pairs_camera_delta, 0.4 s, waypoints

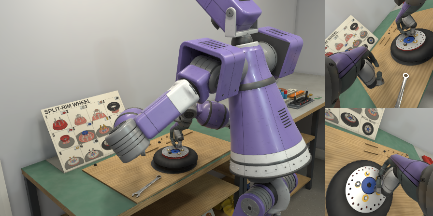R 64 180 1513, 3 99 17, -35 -15 93, 6, tips 17 32 106, 19 62 108, 7 44 68, -11 41 60. L -83 185 1341, 5 95 31, 24 29 -93, 9, tips 17 -30 106, 18 -64 108, 6 -43 74, -10 -40 66. Base. Camera 709, -5 -95 -31

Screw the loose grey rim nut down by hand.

R: position x=-2 y=+0 z=+2 rotation rx=-0.6 ry=-30.1 rz=-5.5 grip=+1 thumb thumb_x=+0 thumb_y=-1 thumb_z=+0 index index_x=+0 index_y=+0 index_z=+0 middle middle_x=+0 middle_y=+0 middle_z=+6 ring ring_x=+1 ring_y=-1 ring_z=+5 | L: position x=+0 y=+0 z=+0 grip=+1 thumb thumb_x=+0 thumb_y=+0 thumb_z=+0 index index_x=+1 index_y=+0 index_z=+0 middle middle_x=+0 middle_y=+0 middle_z=+0 ring ring_x=+0 ring_y=+0 ring_z=+0 | base forward=+0 left=+0 turn_left=+0.0
